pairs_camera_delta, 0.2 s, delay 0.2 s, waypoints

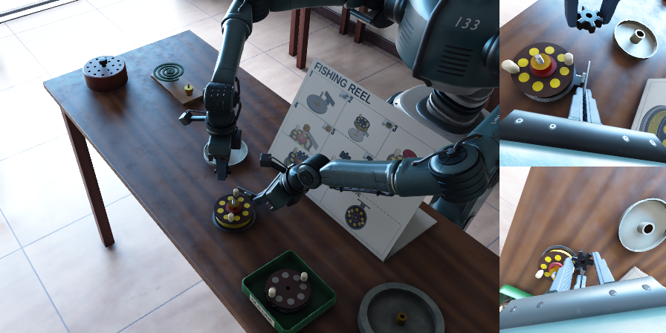R -65 5 1241, -1 73 69, 8 -68 72, 37. L 26 78 1262, -54 33 77, 52 -58 62, 3. Base. Camera 949, 0 -72 -69

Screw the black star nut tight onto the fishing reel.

R: position x=+5 y=+24 z=-28 rotation rx=+0.0 ry=+0.0 rz=+0.1 grip=-10 | L: position x=+0 y=+0 z=+0 rotation rx=+0.5 ry=+0.0 rz=-0.1 grip=-3 | base forward=+0 left=+0 turn_left=+0.0
